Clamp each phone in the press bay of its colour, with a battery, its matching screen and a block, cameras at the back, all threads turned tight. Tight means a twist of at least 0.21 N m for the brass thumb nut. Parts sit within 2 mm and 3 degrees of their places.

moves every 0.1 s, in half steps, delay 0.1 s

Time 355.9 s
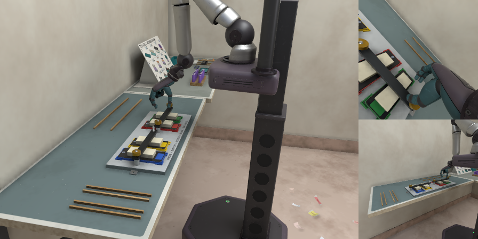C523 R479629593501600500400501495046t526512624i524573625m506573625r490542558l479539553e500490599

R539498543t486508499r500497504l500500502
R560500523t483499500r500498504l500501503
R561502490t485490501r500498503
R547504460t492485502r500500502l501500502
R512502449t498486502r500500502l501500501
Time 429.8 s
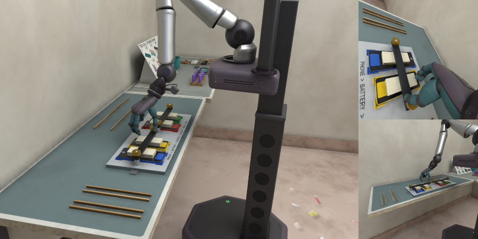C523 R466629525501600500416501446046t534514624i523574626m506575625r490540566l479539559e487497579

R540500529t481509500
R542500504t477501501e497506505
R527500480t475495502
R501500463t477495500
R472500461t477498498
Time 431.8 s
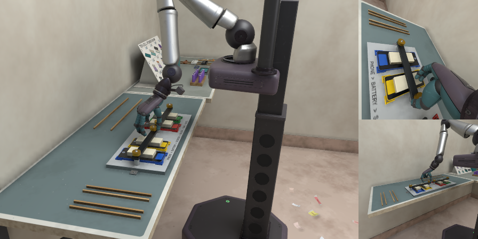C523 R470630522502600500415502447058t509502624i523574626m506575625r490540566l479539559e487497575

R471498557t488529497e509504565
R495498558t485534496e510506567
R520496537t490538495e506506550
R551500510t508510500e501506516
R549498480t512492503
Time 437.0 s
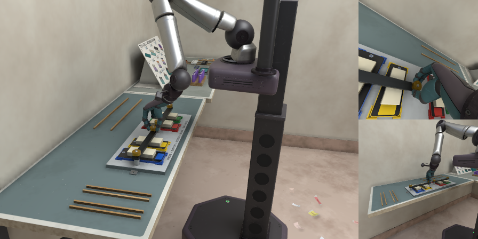C523 R474630530500600500416500554019t515528624i525561625m507564625r490542556l478542551e481506564

R500498502500554500500
R500498502500554500500e489524498
R500498502500554500500
R500498502500556500500
R500498502500552500500
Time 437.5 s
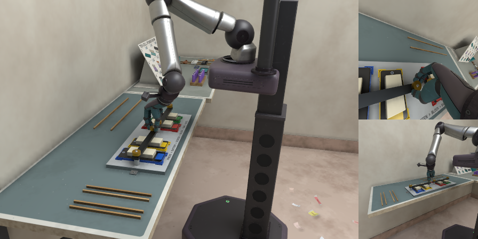C523 R474630530500600500441500581019t515528624i525561625m507564625r490543556l478542551e479510563

R500498502500538500500
hold
hold
hold
hold
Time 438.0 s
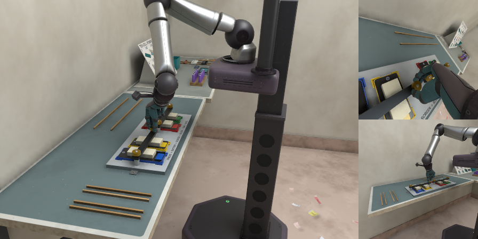C523 R474630530500600500462500593019t515528624i525561625m507564625r490543556l478542551e478512563

R500498502500518502500
R500498502500534502500
R500498502500546500500t508536484
R500498502500552500500
R500498502500554500500
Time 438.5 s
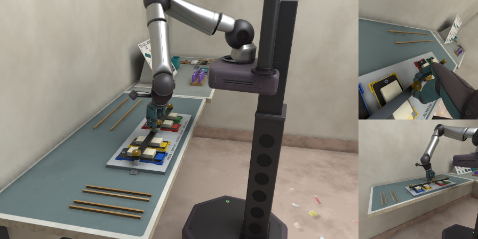C523 R474630530500600500478500598019t516529625i525561625m507564625r490543556l478542551e478514563

R500498502500554500500
R500498502500554500500
R500498502500554500500
R500498502500554500500
R500498502500556502500
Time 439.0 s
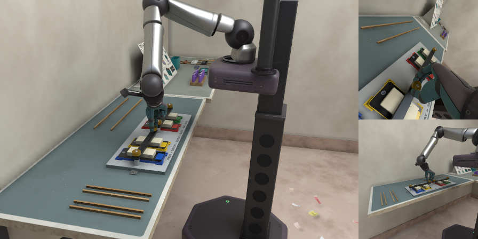C523 R474630530500600500514500599019t518529624i525561625m507564625r490543556l478542551e477517565

R500498502500556502500t504535484m498484492
R500498502500556500500
R500498502498554500500
R501498504498554500500
R501498504498554500500
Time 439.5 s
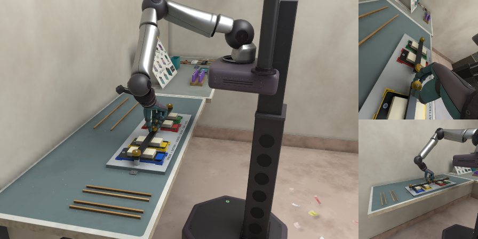C523 R474630530500600500549500587019t518529624i525562625m505564625r490543556l478542551e476520569

R503498504500554500500
R502498502500554500500
R502498502500554500500t503535485i496482493
R502498502500556500500
R502498502500556500500
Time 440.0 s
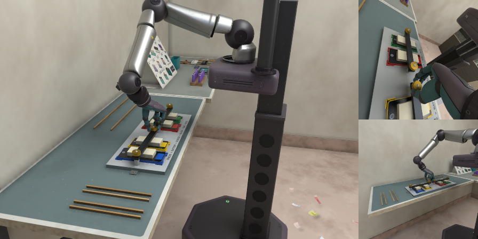C523 R474630530500600500577500564019t518529624i524562625m505564625r490543556l478542551e476522574

R502498502500554500500
R502498502500554500500
R502498502500554500500
R502496502498554500500t502535485
R502498502498554500500
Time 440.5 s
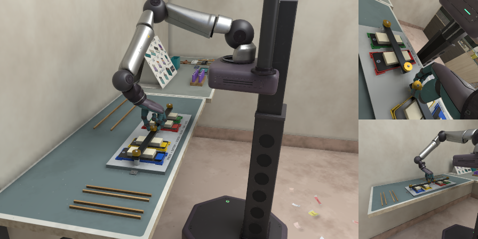C523 R474630530500600500595500532019t517529624i524562625m505564625r490543556l478542551e476523581

R502496502498554500500
R502498502500554500500t502532487i497483494m500485493
R502498502500552500500t501525491i497487495m501488495
R502498500500538500500
hold
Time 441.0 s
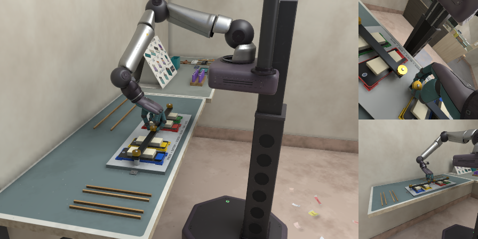C523 R474630530500600500600500500019t516529624i524562626m506564625r490543556l478542551e478523587

R502498500i498487496
hold
Rt503529489i498485495m499486494
Rt504532487i497483494m499484493
Rt503526491i498487495m499487495
Rt501509498i499496499m500496499
Rt500499500i500501500m500501500
Rt500497500i499503500m500503500
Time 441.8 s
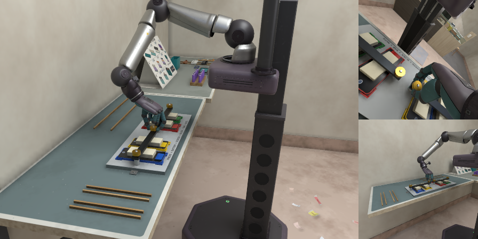C523 R475630530500600500600500490021t516528625i524562626m507565625r490543556l478542551e478523590

R502498502t500495500i499505500m500505500
Rt500493500i500510500m500509500r500498504l500499504
Rt500495500m499505500r500499503l500499503
Ri500504500m499501500r500498506l501498505
Rt499500500r500499504l500500503
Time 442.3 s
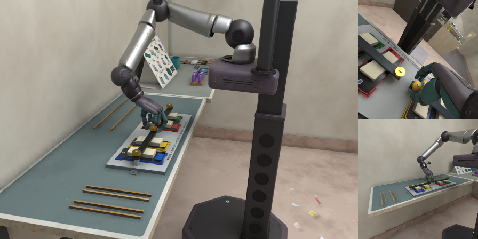C523 R474630530500600500600500490038t515521625i524573626m506573625r490541560l478540554e478523590

Rt500501500l500500503
R502498502500494500500r500500502l500500503
R502498502500464500500r500500502l501500502
R502498500500430500500r500500502
R502500500500402502500r500500502l501500501
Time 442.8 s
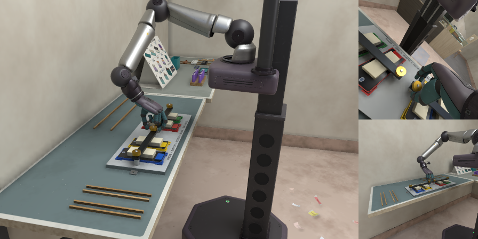C523 R475630531500600500600500505036t515521625i524573626m506572625r490540564l478540558e478523587

R500500500500390502500r500500502
R500498502500384500500l500499501
R500498502502382500500
R500498500502382500500
R500498498502382502500
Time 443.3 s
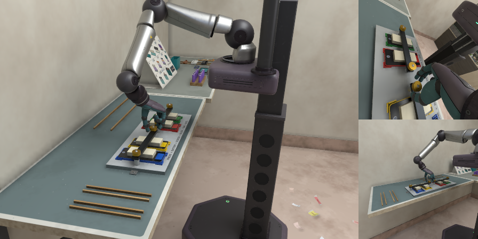C523 R474630530500600500568500573036t515521625i524573626m506572625r490540566l478539560e476521572

R500498498500384502500
R502498500500384500500
R502498500500384500500
R502498500500388500500
R502496500500418502500
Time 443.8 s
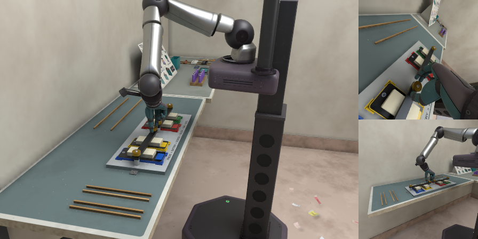C523 R474630530500600499496501600036t515521625i524573626m506572625r490540566l478539560e477515564

R504498499500452502500
hold
R502498500500494500500
hold
R502498502
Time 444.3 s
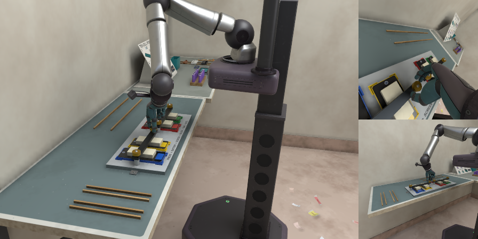C523 R474630530500600500475500597036t515521625i524573626m506572625r490540566l478539560e478513563

Rt500506500i500493500m500495500
hold
Rt500505500i500493500m500495500
Rt499500500i500493500m500495500
Rt500499500i500493500m500495500
Rt500502499i500497499m500499499
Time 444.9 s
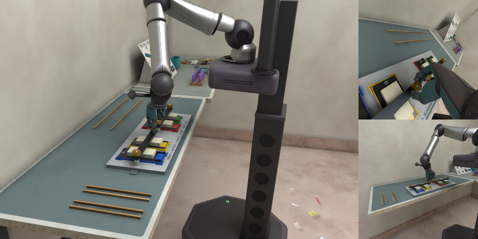C523 R474630530500600500475500597025t515525625i524564626m506566626r490540566l478539560e478513563

Rt501517495i499493497m500495497r500500499l501500499
Rt503530490i498488495m500489495r500500497l501500497
R502498500500502500500t504537485i497482493m499485493
R502498502500516500500t503535486r500500497l501500497
R503498504500532500500m499485493r500500497
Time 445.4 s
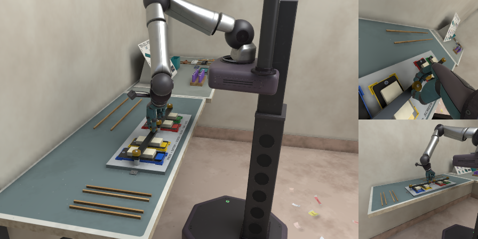C523 R474630530500600500476500597020t516528624i525563626m506564625r490540563l479539557e478513563

R503498504500546500500m500484493l501500498
R505498503500552500500r500500497l500500498
R505498503500554500500e493522514
R505498503500554500500r500501497l500500498
R507498503500554500500
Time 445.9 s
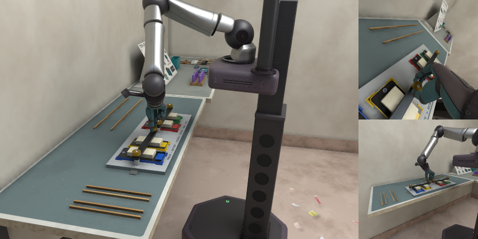C523 R474630530500600500502500600019t516529624i524561625m506565625r490540560l479539554e477516564

R507498503500554500500
R506498501500556500500r500501498l500501499
R506498501500556500500
R506498501500556500500
R506498501500554498500r499501499l500501499
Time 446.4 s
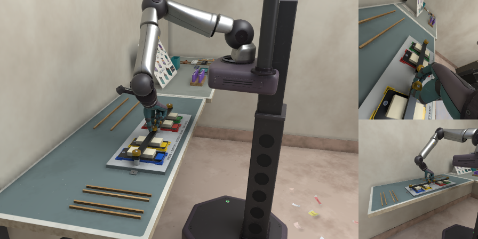C523 R474630530499600500541500591019t516529624i525561625m506564625r490541557l478540552e476520568

R506498501500554498500
R506498501500554498500
R506498499500554500500
R506498499500554500500
R506498499500556500500
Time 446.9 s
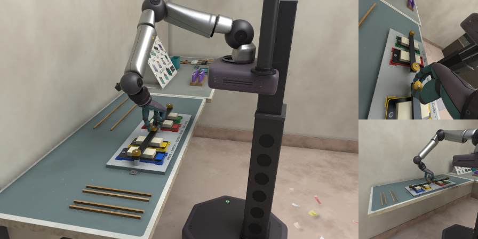C523 R474630531500600500571500570019t516529624i525561625m506564625r490542556l478541551e476522573

R506498499498556500500
R504498499498556500500
R504496499498554500500
R504498497500554500500
R504498497500554500500
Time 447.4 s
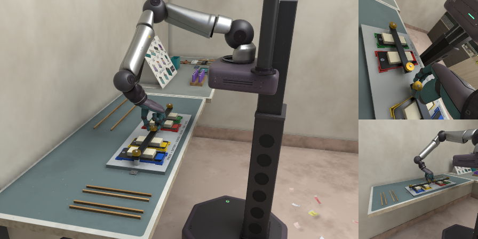C523 R474630531500600500592500540019t516529624i525561625m506565625r490542556l478541551e476523580

R504498497500554500500
R504498497498552500500
R504496497498540500500
hold
hold
